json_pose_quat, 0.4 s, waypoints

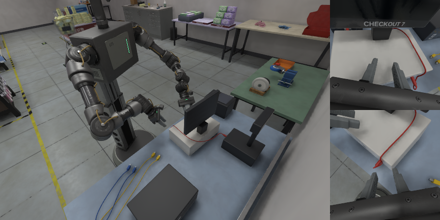R 468 -136 142, 51 23 -83, 44 -90 2, 36. L 605 -1 141, 50 -61 -61, -76 -64 1, 36. Base. Camera 790 -741 871, -34 66 -67, 91 41 -6
{"right": {"position": [0.468, -0.136, 0.142], "rotation": [0.057, -0.932, -0.217, -0.286], "gripper": 0.036}, "left": {"position": [0.605, -0.001, 0.141], "rotation": [0.191, 0.816, -0.376, 0.396], "gripper": 0.036}, "base": [0.000, 0.000, 0.000]}

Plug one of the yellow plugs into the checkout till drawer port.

{"right": {"position": [0.457, -0.286, 0.175], "rotation": [0.132, -0.867, -0.407, -0.254]}, "left": {"position": [0.583, -0.002, 0.168], "rotation": [0.226, 0.779, -0.433, 0.394]}}
